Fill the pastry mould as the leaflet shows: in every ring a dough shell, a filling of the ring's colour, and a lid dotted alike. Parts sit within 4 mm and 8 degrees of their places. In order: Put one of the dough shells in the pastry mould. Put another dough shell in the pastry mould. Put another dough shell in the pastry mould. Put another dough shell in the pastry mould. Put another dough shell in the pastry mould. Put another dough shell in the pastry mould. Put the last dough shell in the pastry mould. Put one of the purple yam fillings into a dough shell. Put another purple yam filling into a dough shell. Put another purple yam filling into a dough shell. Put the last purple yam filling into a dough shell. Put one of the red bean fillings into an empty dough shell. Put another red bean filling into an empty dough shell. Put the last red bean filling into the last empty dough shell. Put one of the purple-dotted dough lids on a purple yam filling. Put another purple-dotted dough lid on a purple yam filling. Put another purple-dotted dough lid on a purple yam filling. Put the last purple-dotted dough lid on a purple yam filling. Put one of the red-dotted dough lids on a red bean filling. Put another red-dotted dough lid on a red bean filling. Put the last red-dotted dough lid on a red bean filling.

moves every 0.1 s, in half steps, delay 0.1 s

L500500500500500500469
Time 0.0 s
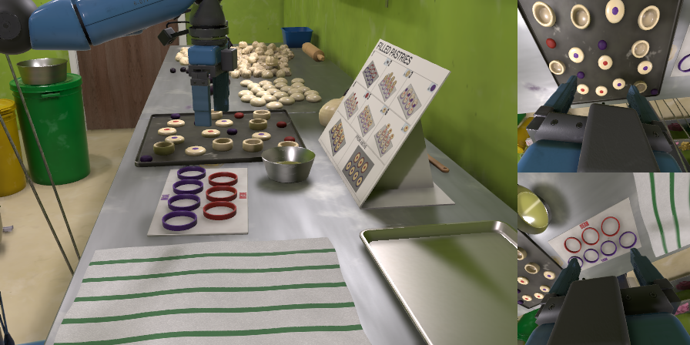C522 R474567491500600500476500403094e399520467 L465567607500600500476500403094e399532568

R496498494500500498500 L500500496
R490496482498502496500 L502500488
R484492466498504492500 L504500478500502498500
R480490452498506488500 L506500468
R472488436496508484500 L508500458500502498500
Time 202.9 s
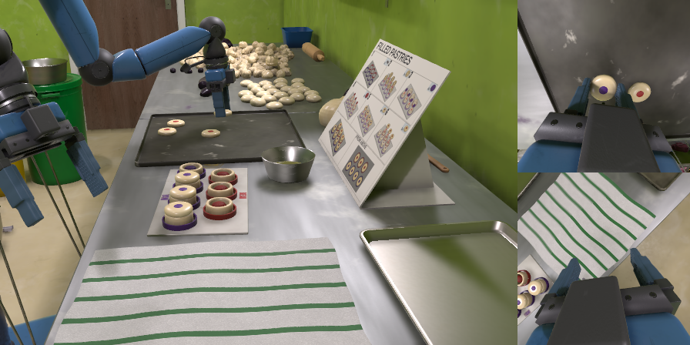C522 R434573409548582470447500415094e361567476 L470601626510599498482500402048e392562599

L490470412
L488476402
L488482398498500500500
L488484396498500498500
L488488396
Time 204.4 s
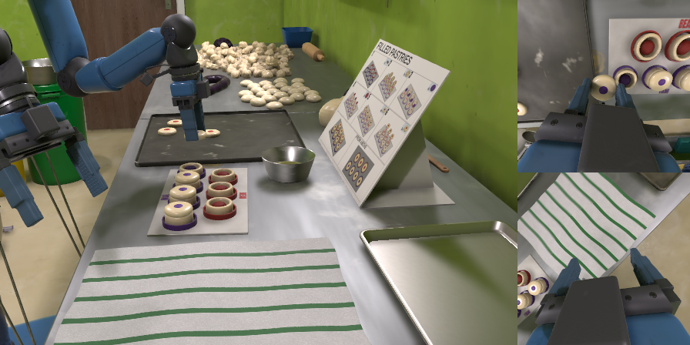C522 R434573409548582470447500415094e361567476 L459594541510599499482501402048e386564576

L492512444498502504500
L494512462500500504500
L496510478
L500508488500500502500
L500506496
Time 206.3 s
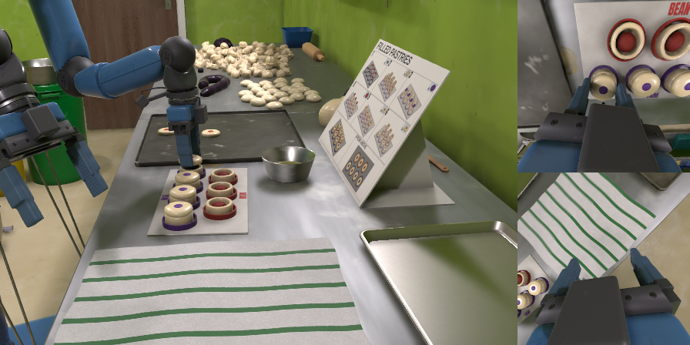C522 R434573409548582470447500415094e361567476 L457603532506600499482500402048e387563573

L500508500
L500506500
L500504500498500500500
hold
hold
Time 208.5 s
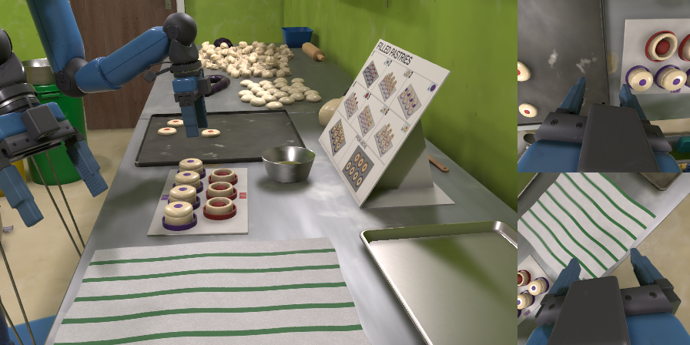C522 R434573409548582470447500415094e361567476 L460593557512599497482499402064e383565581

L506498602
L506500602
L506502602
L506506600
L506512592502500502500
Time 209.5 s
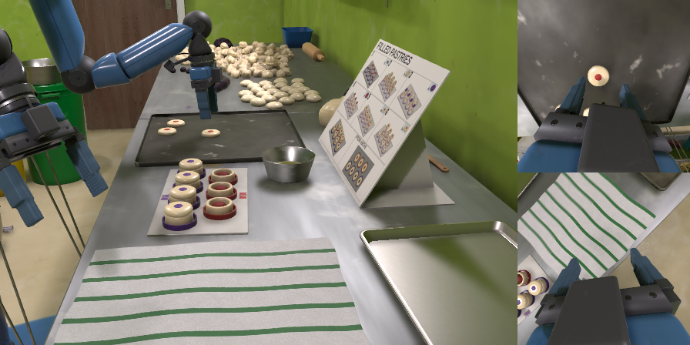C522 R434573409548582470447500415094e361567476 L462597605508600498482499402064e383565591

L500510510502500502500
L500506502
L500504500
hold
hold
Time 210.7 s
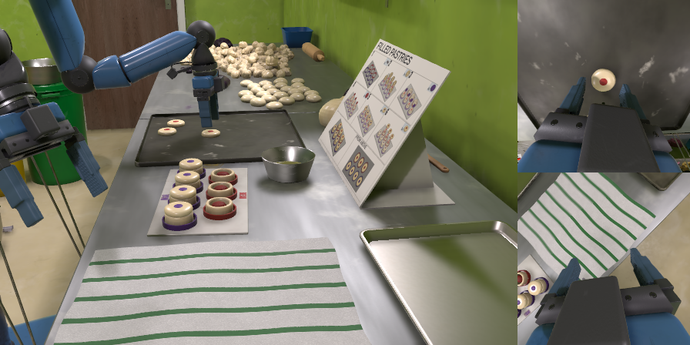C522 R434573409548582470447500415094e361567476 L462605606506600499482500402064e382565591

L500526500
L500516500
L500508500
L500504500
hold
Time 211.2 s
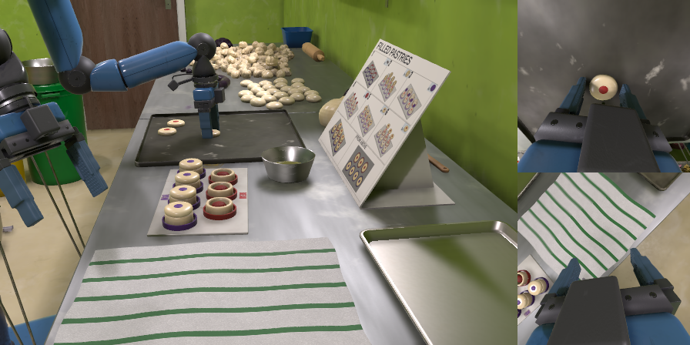C522 R434573409548582470447500415094e361567476 L463611606506600499482500402064e382566591

hold
hold
L500500500500500500483
hold
hold
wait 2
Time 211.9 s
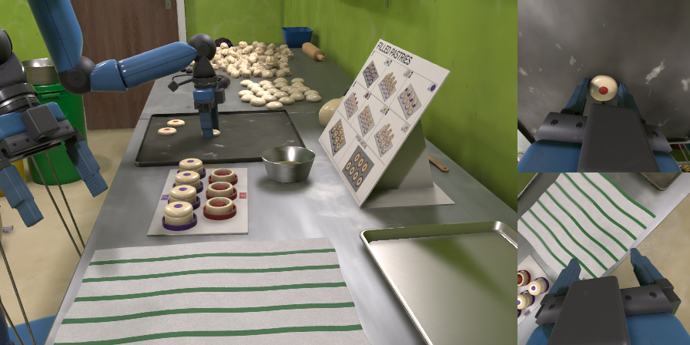C522 R434573409548582470447500415094e361567476 L463611606506600499482500402052e382566591

L498498500
hold
L500498500
L500496500
L500494500
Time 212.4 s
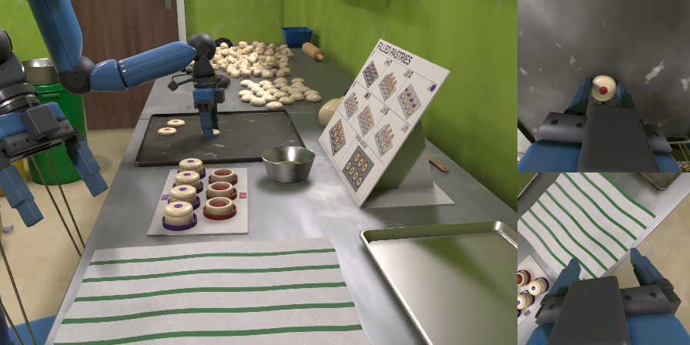C522 R434573409548582470447500415094e361567476 L462611606506600499482500402048e381566591

L500494500
L500494500
L500492500
hold
L500496500
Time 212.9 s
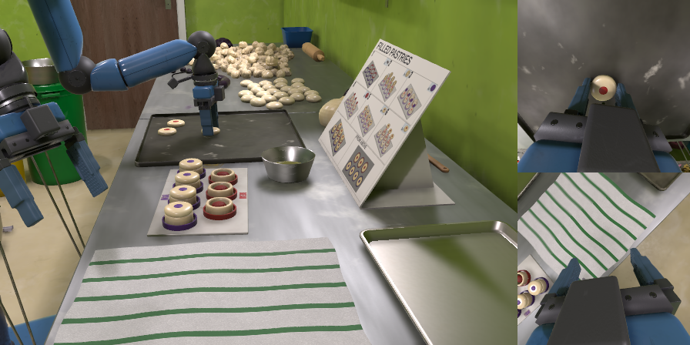C522 R434573409548582470447500415094e361567476 L462609606506600499482500402048e382566591

hold
hold
L500488498
L500476494
L502466480
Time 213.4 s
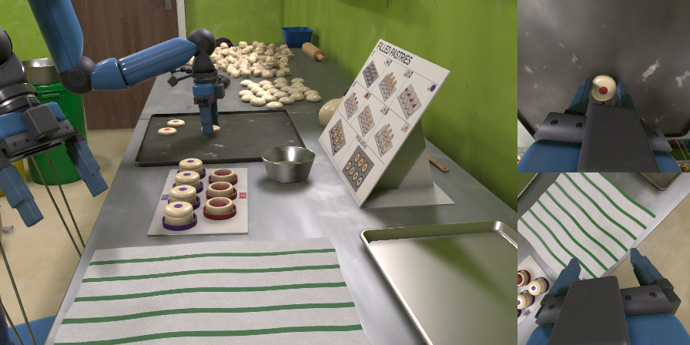C522 R434573409548582470447500415094e361567476 L463607606506600499482500402048e382565591

L504462464
L506464442
L510468424
L512472410
L512478402
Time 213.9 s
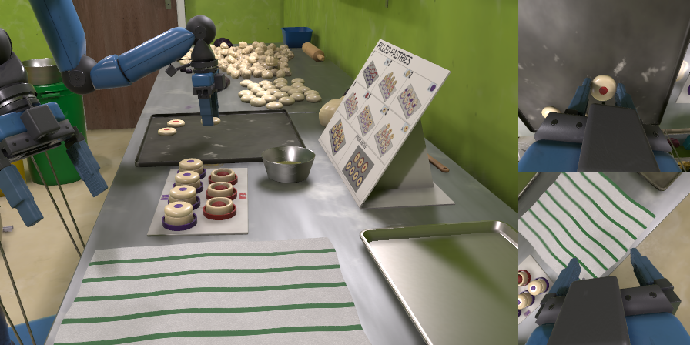C522 R434573409548582470447500415094e361567476 L464598591507600499482500402048e384565589

L512482398
L512484398
L512488398
L512490398
L512492398
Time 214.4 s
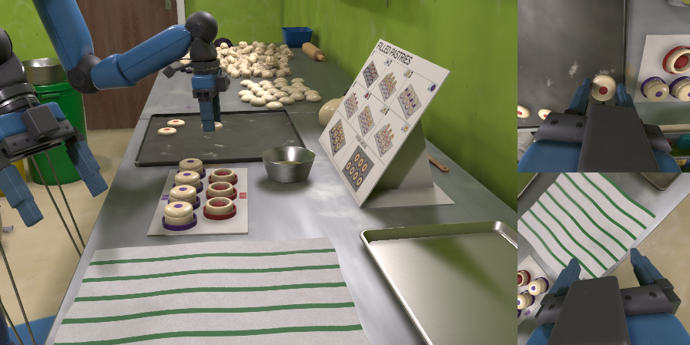C522 R434573409548582470447500415094e361567476 L467594563506600499482500402048e390563582

L512492398
L512494396
L512496396
L512498398
L514498398
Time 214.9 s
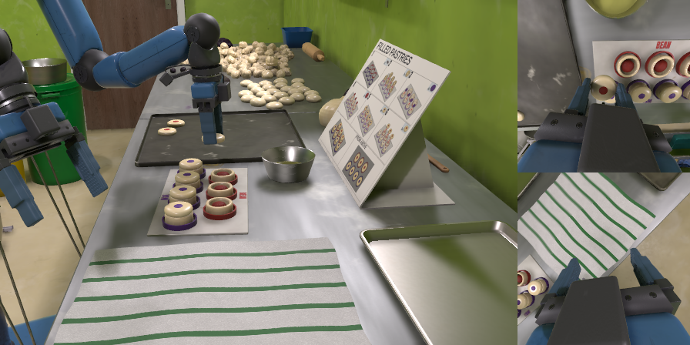C522 R434573409548582470447500415094e361567476 L471592531506600499482500402048e400558568

L512498396
L512500396
L512504398
L512504400
L512506406
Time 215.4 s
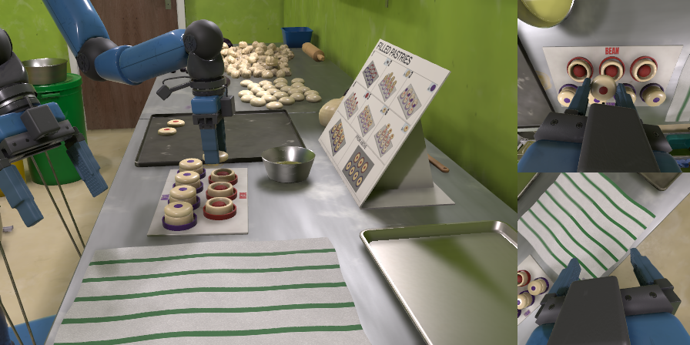C522 R434573409548582470447500415094e361567476 L474593505506600499482500402048e407550555

L512508418
L508510434
L506510446
L506510464
L504508478
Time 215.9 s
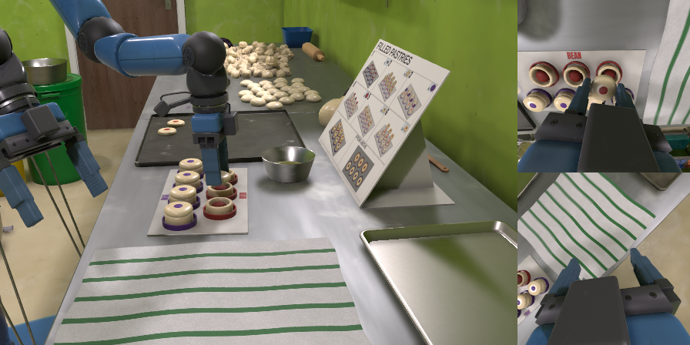C522 R434573409548582470447500415094e361567476 L476595485506600499482500402048e413538542

L502506488
L502504496
L502502500
hold
hold
L500500500
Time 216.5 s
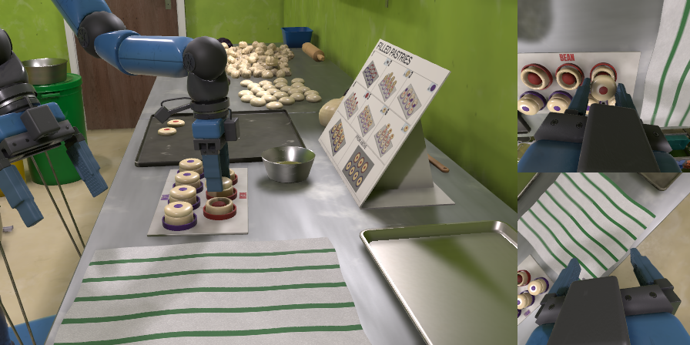C522 R434573409548582470447500415094e361567476 L476597483506600499482500402048e415535539

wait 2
L500506500
L498514500
L498522500
L500526500
L500522500
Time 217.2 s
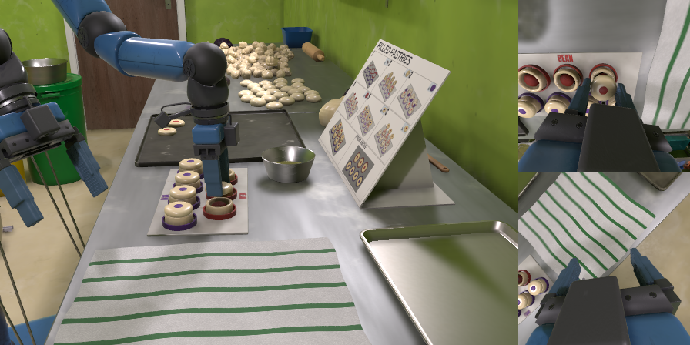C522 R434573409548582470447500415094e361567476 L476600483506600499482500402048e415535539

L500514500
L500510500
L500508500
L500506500
L500504500
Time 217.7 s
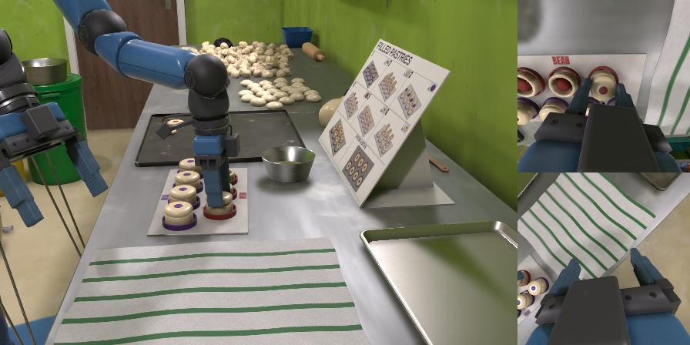C522 R434573409548582470447500415094e361567476 L476605483506600499482500402048e415534538

hold
hold
L498500502500500500517
L498500502
hold
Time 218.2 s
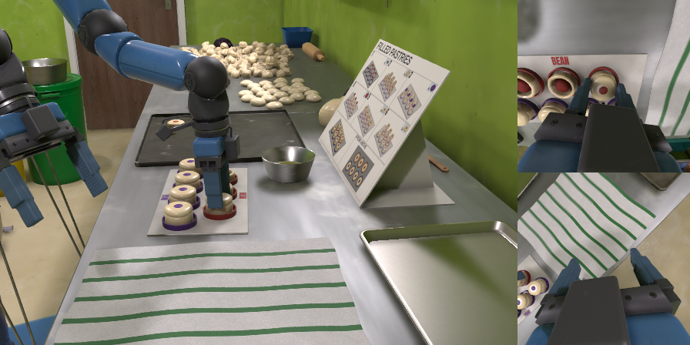C522 R434573409548582470447500415094e361567476 L476605483506600499482500402052e415534539

hold
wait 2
L500498500
L500488500500500498500
L500476504500500496500
L494470520500500494500
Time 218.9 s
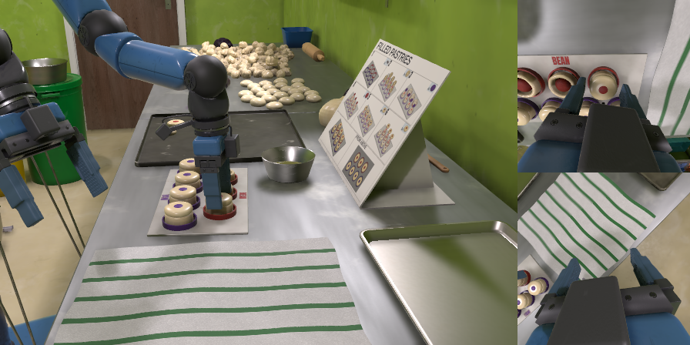C522 R434573409548582470447500415094e361567476 L476604483507600499482500402065e415534539

L488468540500500492500
L480472562498500492500
L474478578498500494500
L468482590500500496500
L466486596
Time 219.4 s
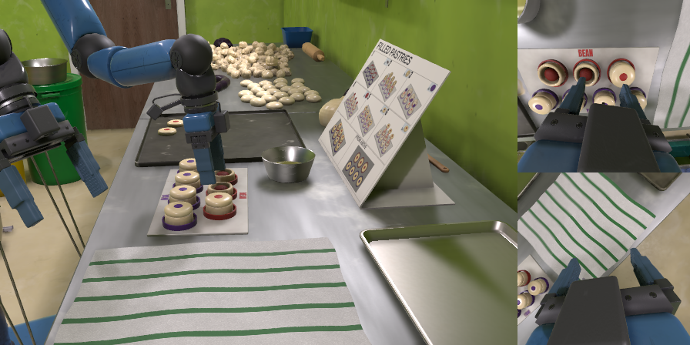C522 R434573409548582470447500415094e361567476 L471596498514599497482500402065e402552554

L466490598502500498500
L466492598
L464492600500500498500
L464494602
L464496602
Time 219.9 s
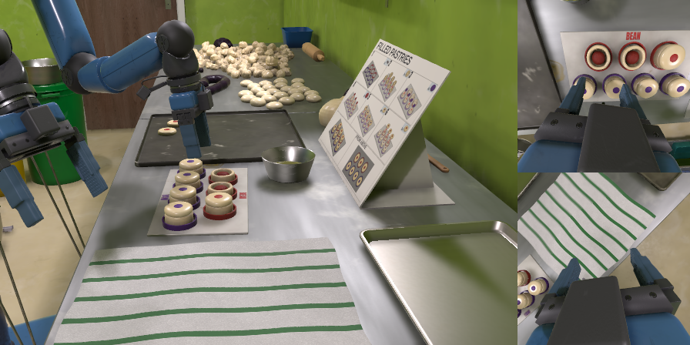C522 R434573409548582470447500415094e361567476 L462593525517599497482500402065e388563571

L466498600
L466498598
L464498600
L464500600
L464502600
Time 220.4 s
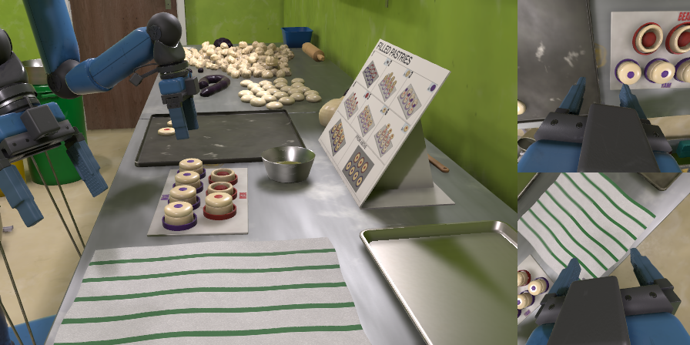C522 R434573409548582470447500415094e361567476 L454592550517599496482500402065e377566582

L464502600
L464504600502500502500
L464506600
L464506600502500502500
L464508600
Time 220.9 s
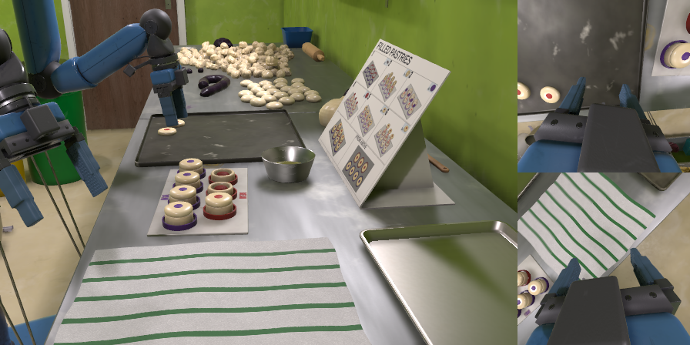C522 R434573409548582470447500415094e361567476 L443593581515599497482499402065e360567587

L466510598502500504500
L468512590502500506500
L470514580504498506500
L476514566
L480514554502500506500
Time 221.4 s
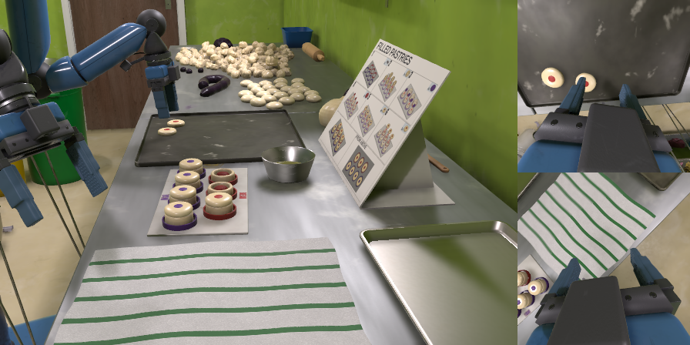C522 R434573409548582470447500415094e361567476 L434596605512599498482500402065e356567584

L486516536502500506500
L492514522502500506500
L496510512
L498506504502500502500
L498502500502500502500
